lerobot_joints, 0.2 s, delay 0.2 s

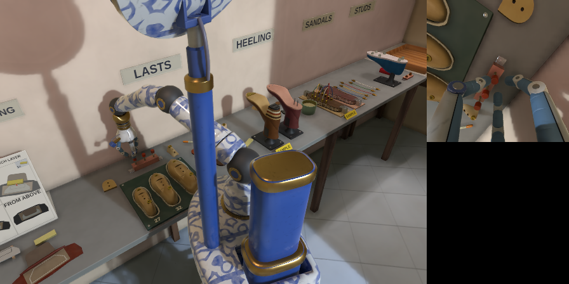R joints -34 59 6 58 -6 64 21, 549 368 95, 0 0 -100, 95 32 0, 29, tips 0 -23 147, 19 11 147, -20 11 146. Torso joints 535. Base. Camera -580 266 922, 78 -20 -59, -29 -96 -5
{"j1.pos": -34.1, "j2.pos": 58.8, "j3.pos": 5.9, "j4.pos": 58.1, "j5.pos": -5.7, "j6.pos": 63.5, "j7.pos": 21.1, "grip.pos": 20, "thumb_x.pos": 0.0, "thumb_y.pos": -22.6, "thumb_z.pos": 146.9, "index_x.pos": 19.3, "index_y.pos": 11.3, "index_z.pos": 146.7, "middle_x.pos": -19.6, "middle_y.pos": 11.5, "middle_z.pos": 146.4, "t1.pos": 535.2, "forward.pos": 0.0, "left.pos": 0.0, "turn_left.pos": 0.0}

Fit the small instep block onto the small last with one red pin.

{"j1.pos": -33.9, "j2.pos": 58.5, "j3.pos": 5.9, "j4.pos": 59.5, "j5.pos": -5.7, "j6.pos": 62.2, "j7.pos": 20.8, "grip.pos": 21, "thumb_x.pos": 0.0, "thumb_y.pos": -22.6, "thumb_z.pos": 147.0, "index_x.pos": 19.5, "index_y.pos": 11.5, "index_z.pos": 146.8, "middle_x.pos": -19.7, "middle_y.pos": 11.4, "middle_z.pos": 146.8, "t1.pos": 535.2, "forward.pos": 0.0, "left.pos": -0.1, "turn_left.pos": 0.0}
